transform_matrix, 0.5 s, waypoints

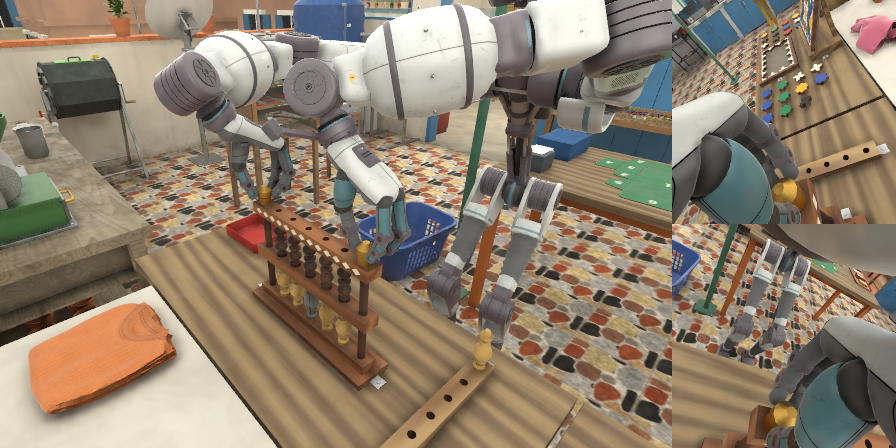R 788 -229 284, 0 0 -100, -93 38 0, 23, tips 20 34 153, 34 76 155, 9 79 155. L 820 72 286, 0 0 -100, 10 -99 0, 22, tips 19 -34 153, 34 -77 154, 9 -78 154. Base. Camera 1247 396 623, -65 -59 -49, -67 74 0
right matrix: -0.380 -0.925 -0.005 0.788 -0.925 0.380 0.002 -0.229 0.000 0.005 -1.000 0.284; gripper: 0.023; thumb: 0.020 0.034 0.153; index: 0.034 0.076 0.155; middle: 0.009 0.079 0.155
left matrix: 0.995 0.102 0.005 0.820 0.102 -0.995 0.002 0.072 0.005 -0.002 -1.000 0.286; gripper: 0.022; thumb: 0.019 -0.034 0.153; index: 0.034 -0.077 0.154; middle: 0.009 -0.078 0.154
base: 0.000 0.000 0.000

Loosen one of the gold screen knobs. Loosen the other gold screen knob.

right matrix: -0.380 -0.925 -0.002 0.789 -0.925 0.380 -0.002 -0.229 0.002 0.001 -1.000 0.285; gripper: 0.032; thumb: 0.020 0.029 0.153; index: 0.033 0.082 0.155; middle: 0.009 0.085 0.155
left matrix: 0.995 0.101 0.001 0.821 0.101 -0.995 0.002 0.073 0.001 -0.002 -1.000 0.287; gripper: 0.031; thumb: 0.019 -0.030 0.152; index: 0.034 -0.083 0.154; middle: 0.009 -0.084 0.155
